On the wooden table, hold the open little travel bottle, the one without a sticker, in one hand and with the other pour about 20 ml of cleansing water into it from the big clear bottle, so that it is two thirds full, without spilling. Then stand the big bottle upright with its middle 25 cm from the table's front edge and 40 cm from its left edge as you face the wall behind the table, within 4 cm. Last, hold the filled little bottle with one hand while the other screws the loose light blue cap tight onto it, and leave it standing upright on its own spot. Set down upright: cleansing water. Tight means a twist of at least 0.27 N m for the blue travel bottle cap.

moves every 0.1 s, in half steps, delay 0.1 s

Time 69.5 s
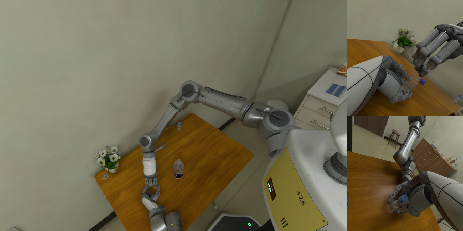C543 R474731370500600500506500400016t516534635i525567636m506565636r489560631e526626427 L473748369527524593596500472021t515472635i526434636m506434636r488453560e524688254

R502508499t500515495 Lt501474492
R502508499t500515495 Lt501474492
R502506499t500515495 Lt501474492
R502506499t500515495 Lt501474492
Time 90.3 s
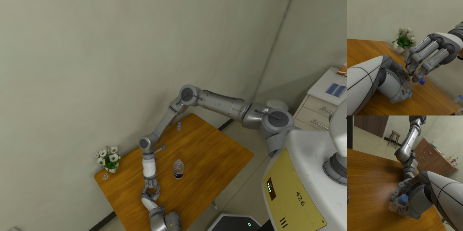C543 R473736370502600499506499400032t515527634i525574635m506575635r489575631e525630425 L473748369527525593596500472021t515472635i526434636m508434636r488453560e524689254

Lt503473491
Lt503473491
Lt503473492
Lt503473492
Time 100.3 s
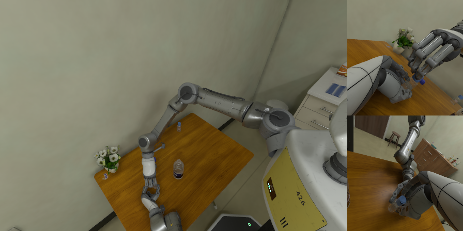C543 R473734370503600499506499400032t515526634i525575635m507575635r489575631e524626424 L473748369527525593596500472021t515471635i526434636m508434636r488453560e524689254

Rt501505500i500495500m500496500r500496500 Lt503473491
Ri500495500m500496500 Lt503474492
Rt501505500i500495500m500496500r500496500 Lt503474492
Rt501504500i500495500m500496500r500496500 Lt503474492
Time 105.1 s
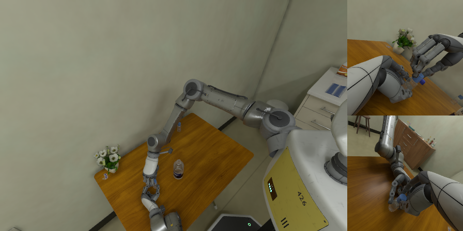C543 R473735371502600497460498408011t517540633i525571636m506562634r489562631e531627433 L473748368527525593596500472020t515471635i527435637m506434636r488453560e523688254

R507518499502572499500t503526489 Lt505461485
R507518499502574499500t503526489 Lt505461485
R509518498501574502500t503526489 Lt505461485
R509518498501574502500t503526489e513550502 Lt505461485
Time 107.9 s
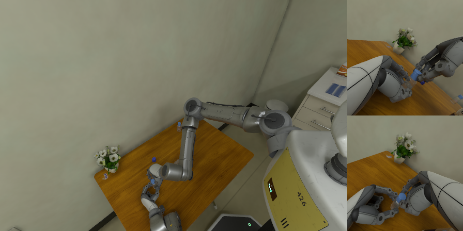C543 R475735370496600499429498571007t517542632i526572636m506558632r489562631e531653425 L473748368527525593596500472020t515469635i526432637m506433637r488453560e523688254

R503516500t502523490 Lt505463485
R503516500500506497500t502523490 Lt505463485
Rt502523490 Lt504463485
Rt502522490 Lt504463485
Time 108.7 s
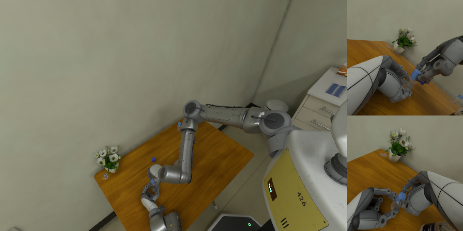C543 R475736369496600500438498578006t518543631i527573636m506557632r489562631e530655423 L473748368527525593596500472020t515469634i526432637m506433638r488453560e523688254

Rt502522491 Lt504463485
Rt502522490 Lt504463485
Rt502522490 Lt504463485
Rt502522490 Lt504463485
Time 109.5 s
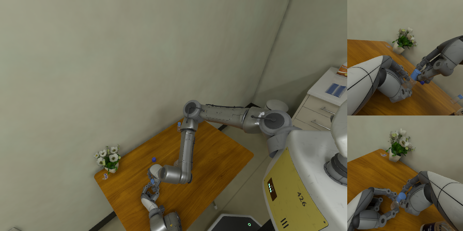C543 R475735369496600500438498578006t518543632i527573636m506557632r489562631e531654424 L473748368527525593596500472020t515469634i526432637m506433638r488453560e523688254

Rt502522490 Lt504463485
R502498499500500500500t502522490 Lt504463485
Rt502522490 Lt504463485
Rt502522490 Lt504463485
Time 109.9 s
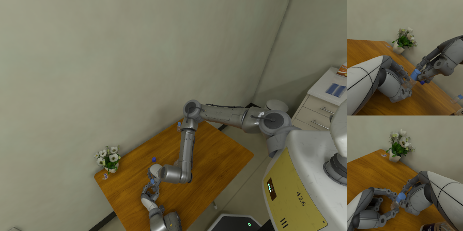C543 R475735370496600499437498578006t518543632i527574636m506557632r489562631e531654424 L473748368527525593596500472020t515469634i526432637m506433638r488453560e523688254

Rt502522490 Lt504463485
Rt502522490 Lt504463485
R502498499500500500500t502522490 Lt504463485
Rt502522490 Lt504463485
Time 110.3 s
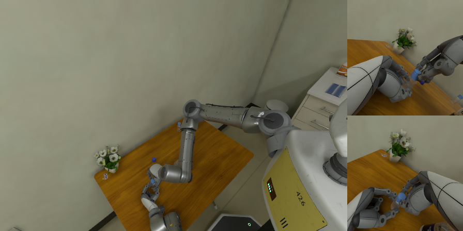C543 R475735370496600499437498577006t518543632i527574636m506557632r489562631e531654424 L473748368527525593596500472020t515469634i526432637m506433638r488453560e523688254

Rt502522490 Lt504463485
Rt502522490 Lt504463485
Rt501515494i497485496 Lt504465486i497523491m500521489
Rt500504499i499497499 Lt504468488i497522492m500520490
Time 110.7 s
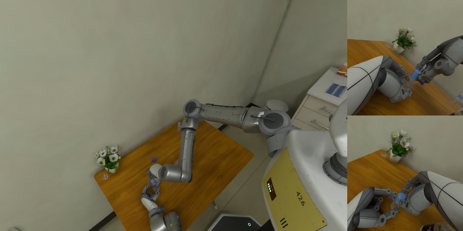C543 R475735370496600499436498577006t518543632i527574636m506557632r489562631e531654424 L473748369527525593596500472020t515469634i526432637m506433638r488453560e523688254

Rt500499500i500501500 Lt503469489i496521492m500519491
Rm500501500r500501500 Lt503470490i495520493
Rt500500499i500502500m500502500r500502500 Lt503471490m499518491
Ri500502500 Lt503471491m499518492
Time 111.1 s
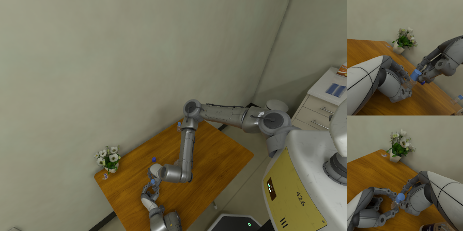C543 R475735370496600499437498577009t517540633i527574636m506557632r489562631e531654424 L473748369527525593596500472020t515470635i526432637m507433638r488453560e523689254

Rt500498500i500504500m500504501r500504500 Lt503471491i497519494
Rt498491501i499505500m500511502r500510500 Lt503472491
Rt498485501i499505499m500515502r500510500 Lt503471491m498517492
Rt497485501i499502499m500513502r500509500 Lt503471490
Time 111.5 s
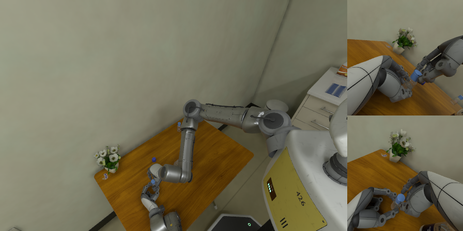C543 R475735370496600499437498577019t516536633i526578636m506563633r489568631e531654424 L473748368527525593596500472021t515471635i526434637m508434637r488453560e523689254

Rt499492501i499499500 Lt503470490
Rt500499500i499497500 Lt503470491i497517494
R500500497502500499500t500502500i500496500m501501501r500501500 Lt503470491
R496506498502504493500 Lt503470491
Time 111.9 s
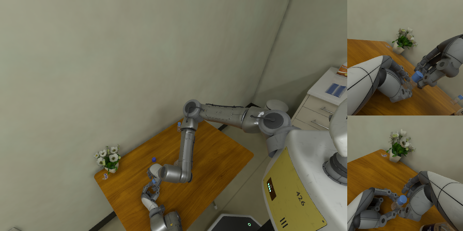C543 R475735370496600499437498577038t514523634i525579636m506576635r489576631e531654424 L473748369527525593596500472021t515471635i526434637m507434637r488453560e524689254

R494508500502506490500 Lt503470491
R493500498 Lt503470491
R496492498 Lt503470491
R498492501500500500500 Lt503470490
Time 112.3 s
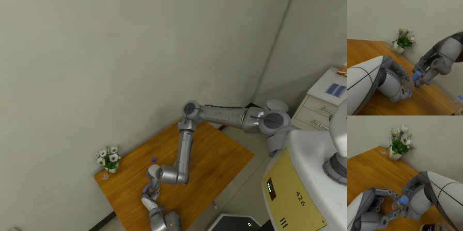C543 R474736370501600500439500579036t514524634i525576636m507576635r489577631e529654422 L473748369527524593596500472021t515472635i526434637m507434637r488453560e524689254

R500496500 Lt503470490
Lt503470490
Lt503470490
Lt503470491
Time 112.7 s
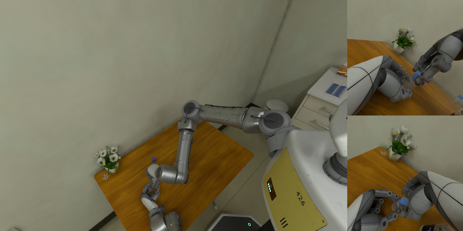C543 R473736370501600500439500579036t514524634i525576636m507576635r489577631e529654422 L473748369527525593596500472021t515471635i526434637m507434637r488453560e524689254

Lt503470491
Lt503470490
Lt503470490
Lt503470490
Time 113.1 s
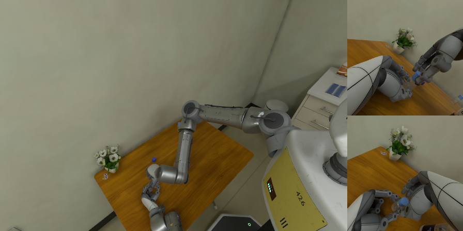C543 R473736370501600500439500579036t514524634i525576636m507576635r489577631e529654422 L473748369527525593596500472021t515472635i526434637m507434637r488453560e524689254

Lt503470490
Lt503470491
Lt503470491
Lt503470490
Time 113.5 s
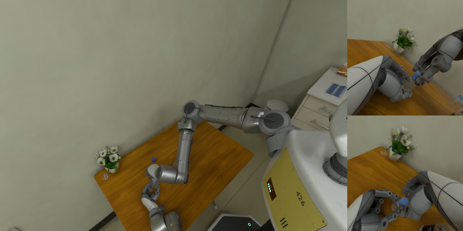C543 R473736370501600500439500579036t514524634i525576636m507576635r489577631e529654422 L473748369527525593596500472021t515471635i526434637m507434637r488453560e524689254

Lt503475492i498513495m499513494r500501501
Lt501487496i499502497m500502496r501502505
Lt500500498i500492498m500493498r501504508
Lt500503499i500491499m500491499r500501507
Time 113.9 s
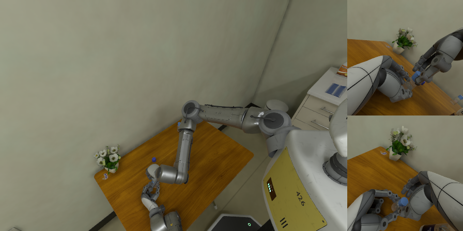C543 R473736370501600500439500579036t514524634i525576636m507576635r489577631e529654422 L473748369527525593596500472022t515472635i526434636m507433637r489454562e524689254

Li499492500m500491500r500501506
Lm500495500
Li500499500m500499500
Lr500500501
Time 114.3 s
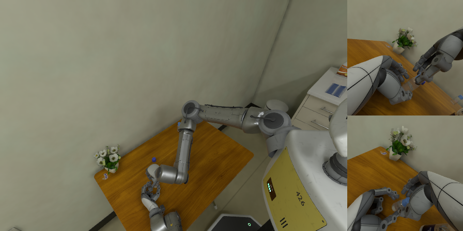C543 R473736370501600500439500579036t514524634i525576636m507576635r489577631e529654422 L473749369527525593596500472034t515474634i525424635m507423635r489457570e524689254

R504494502500488500500 Li500501500m500501500
R505490506498472501500
R506490510498452501500m500501500e521468540
R505490512498434501500e529458549
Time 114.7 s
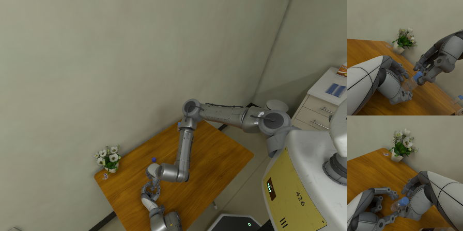C543 R473735370501600500434500575036t514525634i525576636m507576635r489577631e531652425 L473748369527525593596500472034t514475634i526424635m507424635r489457571e524689254

R504490507500422500500e535454552
R504494502500416500500e536458548 L504496502
R503496497498412501500
R502498499497410500500e532460536 L505496503
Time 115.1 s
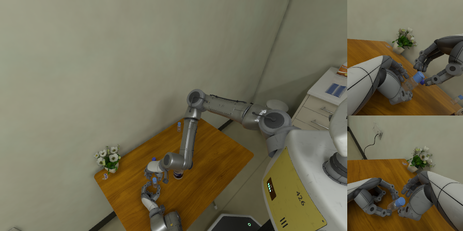C543 R474734372500600501404500527036t514524634i525576636m507577635r489577631e537643435 L473748369527525593596500472034t514475634i525424635m507424635r489457571e524689254

R502498499497410500500 L505496503
R502496499497412500500e506456513
R502496499497416500500 L504498499
R500494500497422500500
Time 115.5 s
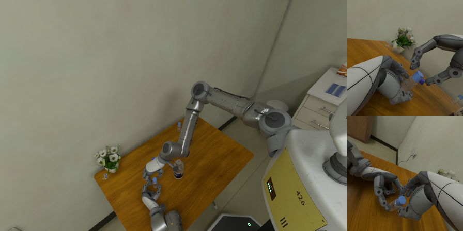C543 R474734372500600501407501463036t514524634i525576636m507577635r489577631e542634440 L473748370527525593596500472034t514475634i525424635m507424635r489457571e524689255

R500496500497436500500 L504496499
R502496499497454500500
R502496499500474500500
R502496499500490500500
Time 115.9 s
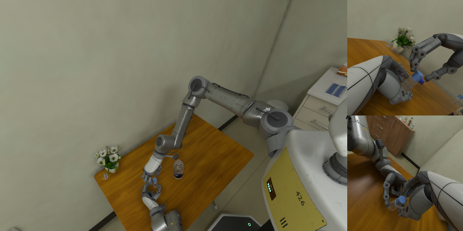C543 R474734372500600500435500424036t514524634i525576636m507577635r489577631e537626438 L474748370527525593596500472034t514475634i525424635m507424635r489457571e524690255

hold
hold
hold
hold
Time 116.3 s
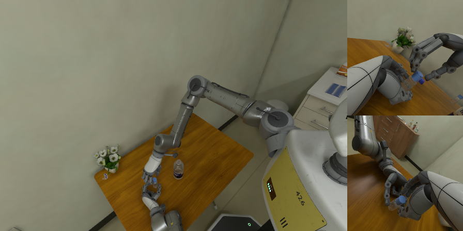C543 R474733373500600500438500422036t514524634i525576636m507577635r489577631e536625437 L474748370527525593596500472034t514475634i525424635m507424635r489457571e524690255

hold
hold
L503496497
hold
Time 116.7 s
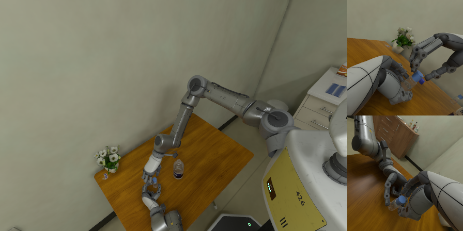C543 R474733372500600500438500422036t514524634i525576636m507577635r489577631e536625437 L474748370527525593596500472034t514475634i525424635m507424635r489457571e524690255

L503496497
hold
Lt500498500i500502500m500502500
Lt501495500i500505500m500505500
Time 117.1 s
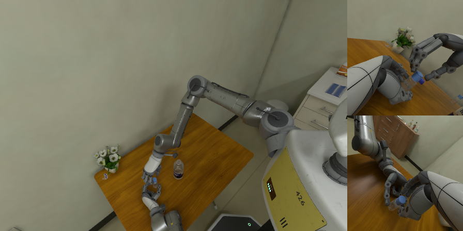C543 R474733372500600500438500422036t514524634i525576636m507577635r489577631e536625437 L474748370527525593596500472034t514475634i525424635m507424635r489457571e524690254

Li500505500m500505500
Lt501496500i500505500m500505500
Lt500501500i500505500m500505500
Lt500498499i500501499m500501499
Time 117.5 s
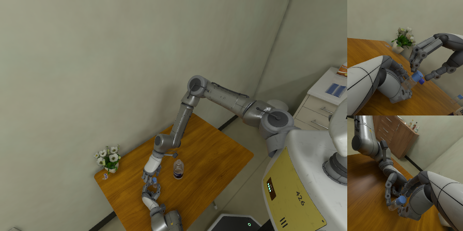C543 R474733372500600500438500422036t514524634i525576636m507577635r489577631e536625437 L474748370527525593596500472025t515471634i526429636m507429636r489457571e524690254

Lt501487497i499505498m500504498r500500498
Lt502476493i499508497m500508496r500500497
Lt503474492i498511497m499511496r500500497
Lt502475492i498512497m499512496r500500497
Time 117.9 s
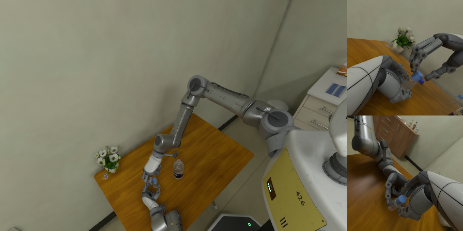C543 R474733372500600500438500422036t514524634i525576636m507577635r489577631e536625437 L474748370527525593596500472023t515470634i525431635m507430635r489457570e524690254

Lt502476492i498513496m499512495r500500497
Lt502476492r500500497
Lt502475492m500513495r500500497
Lt502475491r500499497
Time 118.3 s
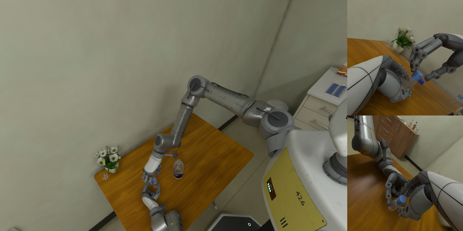C543 R474733372500600500438500422036t514524634i525576636m507577635r489577631e536625437 L474748370527525593596500472022t515469634i525431635m506430635r489457566e524690254

Lt502475491i499513496r500499497
Lt503474491
Lt502475491r500499498
Lt503474491
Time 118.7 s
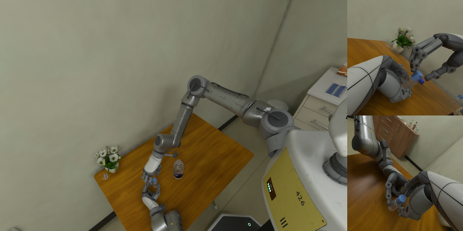C543 R474733372500600500438500422036t514524634i525576636m507577635r489577631e536625437 L474748370527525593596500472021t515469634i526431635m507431635r489456562e524690254

Lt503474491r500499499
Lt503474491r500498499
Lt503474491
Lt503474491
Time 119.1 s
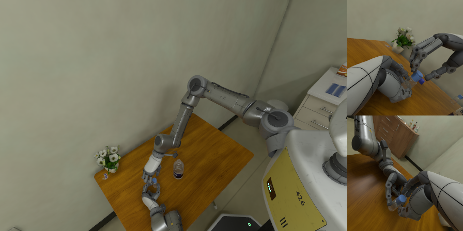C543 R474733372500600500438500422036t514524634i525576636m507577635r489577631e536625437 L474748370527525593596500472021t515469634i526431635m507431635r489454561e524690254

Lt503474491
Lt503474491
R502498496t500502500i500496500m500497500r500498500 Lt503474491
R502498493t501504500i500494500m500495500r500496500 Lt503474491
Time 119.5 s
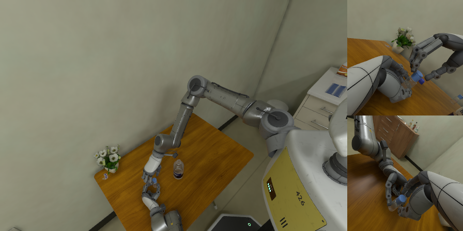C543 R474733372500600500438500422036t514524634i525576636m507577635r489577631e536625437 L474748370527525593596500472021t515469634i526431635m507431635r489453560e524690254

R503498492t501504500i500494500m500495500 Lt503474491
Rt501504501i500494500m500494500r500496500 Lt503474491
Rt501503501i500494500m500495500r500496500 Lt503474491
Rt501504500i500494500m500494500r500496500 Lt503474491
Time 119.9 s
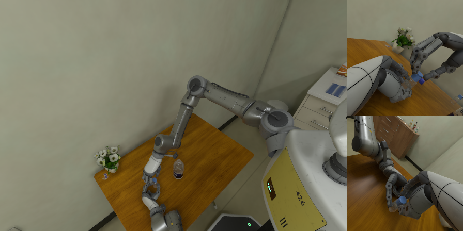C543 R474733371500600500438500422026t515529634i525570636m507571636r489573631e536625437 L474748370527525593596500472021t515469634i526431635m507431635r489453560e524690254

Rt501506500i499498500m500494500r500496500 Lt503474491
Rt501506500m500494500r500496500 Lt503474491i497513496
Rt500501499i499497499m500499499r500496500 Lt503474491
Rt501510497i499490497m499497498r500493500 Lt503474491
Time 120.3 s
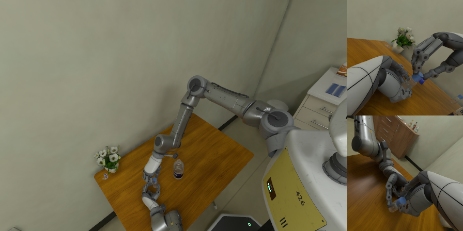C543 R474733371500600500438500422017t516533635i525567636m507565636r489567631e536625437 L474748370527525593596500472021t515469634i526431635m507430635r489453560e524690254

R502500499t502522492i498484495m499494497r500493500 Lt503474491
Rt503532487i497481492m499491496 Lt503474491i499514496
Rt502525491i498484494m500493497 Lt503474491
Rt501520493i498485494m500494497 Lt503474491
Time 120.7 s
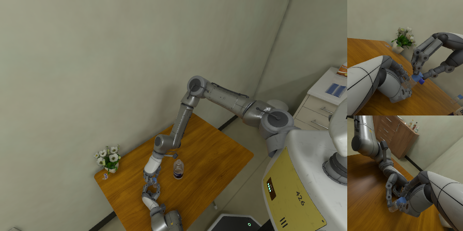C543 R474734371500600500438500422014t516535634i525565636m506564635r489560631e536625437 L474748370527525593596500472021t515469634i525431635m507431635r489453560e524690254

Rt501519493 Lt503474491m499513495
Rt501520493 Lt503474491
Rt501520493i498485495 Lt503474491
Rt501521493m500495498 Lt503474491
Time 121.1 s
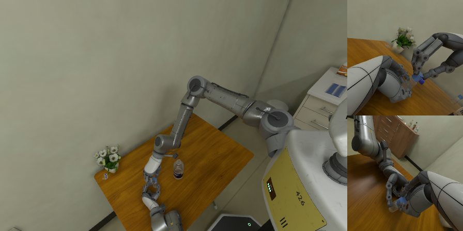C543 R474734371500600500438500422014t516534634i525565636m506564635r489559631e536625437 L474748370527525593596500472021t515469634i526431636m507431635r489453560e524690254

Rt501521493 Lt503474491
Rt501520493 Lt503474491
Rt501520493 Lt503474491
Rt500520493 Lt503474491
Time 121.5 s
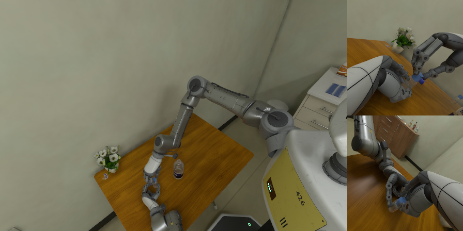C543 R474734371500600500438500422014t516534634i525565636m506564635r489559631e536625437 L474748370527525593596500472021t515469634i526431636m507431635r489453560e524690254

R502502499t500520493 Lt503474491
R502508499t500520493 Lt503474491
R503512497t500522492i497484494 Lt503474491
R503518497t501524491i497483493m500493497 Lt503474491
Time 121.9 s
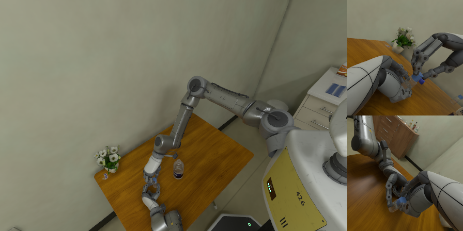C543 R474734371500600500438499422014t516535634i525565636m506564635r489559631e536626437 L474748370527525593596500473021t515469634i526431636m507431635r489453560e524690254

R503520500t501527489i497481492 Lt503474491
R503520500t503530488m500492497 Lt503474491
R503520500502506499500t503530488 Lt503474491
R504518499502516499500t503529488 Lt503474491
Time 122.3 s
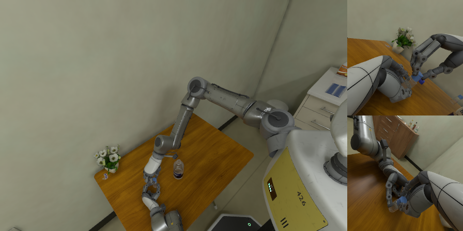C543 R474735371499600500438499422013t516534633i526565635m506563634r489559631e536627437 L474748370526525593596500473021t515468634i526431636m507430635r489453560e524689255

R506518500502528499500t503529488 Lt503474491
R506518500500538500500t503529488 Lt503474491
R506516500500542500500t503529489i496482493e519544510 Lt503474491
R506516500502542499500t503529489e515540505 Lt503474491
